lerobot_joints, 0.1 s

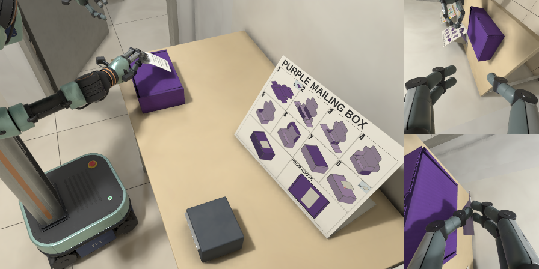R joints -38 3 130 66 -28 -55, 418 -139 965, 87 45 -19, 25 -7 97, 0, tips 0 -6 145, 12 7 146, -12 6 146. L joints -21 49 120 110 -46 -79, 414 180 995, 39 -87 -31, -4 33 -94, 53, tips 0 35 146, 12 -34 146, -12 -34 147. Torso joints 752. Base. Camera 103 -1015 1623, 35 55 -76, 84 -54 -1
{"right_j1.pos": -37.8, "right_j2.pos": 3.5, "right_j3.pos": 129.5, "right_j4.pos": 66.0, "right_j5.pos": -28.1, "right_j6.pos": -55.0, "right_grip.pos": 0, "right_thumb_x.pos": 0.0, "right_thumb_y.pos": -6.5, "right_thumb_z.pos": 144.8, "right_index_x.pos": 11.5, "right_index_y.pos": 6.5, "right_index_z.pos": 146.3, "right_middle_x.pos": -11.5, "right_middle_y.pos": 6.2, "right_middle_z.pos": 146.2, "left_j1.pos": -21.2, "left_j2.pos": 49.2, "left_j3.pos": 119.6, "left_j4.pos": 110.0, "left_j5.pos": -46.5, "left_j6.pos": -78.5, "left_grip.pos": 42, "left_thumb_x.pos": 0.0, "left_thumb_y.pos": 35.4, "left_thumb_z.pos": 145.7, "left_index_x.pos": 11.5, "left_index_y.pos": -34.0, "left_index_z.pos": 146.4, "left_middle_x.pos": -11.5, "left_middle_y.pos": -34.4, "left_middle_z.pos": 146.6, "t1.pos": 751.5, "forward.pos": 0.0, "left.pos": 0.0, "turn_left.pos": 0.0}

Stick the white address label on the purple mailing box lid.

{"right_j1.pos": -36.3, "right_j2.pos": 6.1, "right_j3.pos": 126.7, "right_j4.pos": 71.1, "right_j5.pos": -28.2, "right_j6.pos": -58.3, "right_grip.pos": 0, "right_thumb_x.pos": 0.0, "right_thumb_y.pos": 13.0, "right_thumb_z.pos": 133.3, "right_index_x.pos": 11.5, "right_index_y.pos": -11.0, "right_index_z.pos": 137.3, "right_middle_x.pos": -11.5, "right_middle_y.pos": -10.8, "right_middle_z.pos": 137.2, "left_j1.pos": -21.2, "left_j2.pos": 49.1, "left_j3.pos": 119.7, "left_j4.pos": 109.8, "left_j5.pos": -46.5, "left_j6.pos": -78.3, "left_grip.pos": 41, "left_thumb_x.pos": 0.0, "left_thumb_y.pos": 35.4, "left_thumb_z.pos": 145.7, "left_index_x.pos": 11.5, "left_index_y.pos": -33.8, "left_index_z.pos": 146.4, "left_middle_x.pos": -11.5, "left_middle_y.pos": -34.5, "left_middle_z.pos": 146.2, "t1.pos": 751.5, "forward.pos": 0.1, "left.pos": -0.3, "turn_left.pos": 0.0}
